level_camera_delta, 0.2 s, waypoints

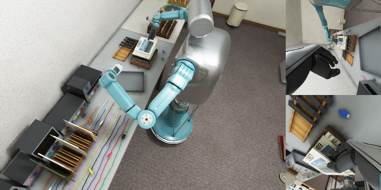R 103 960 1229, -38 6 -92, 8 100 3, 1, tips 15 36 124, 24 51 125, 6 53 125. L -144 809 719, -39 72 57, -65 21 -73, 15, tips 15 -32 124, 23 -62 125, 7 -62 125. Base. Camera 1110, 4 83 55, 100 -5 0

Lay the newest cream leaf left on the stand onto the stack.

R500506500500499499499t502515494i498492497m500495498 L500500500500500500499t500500500i500500500m500500500
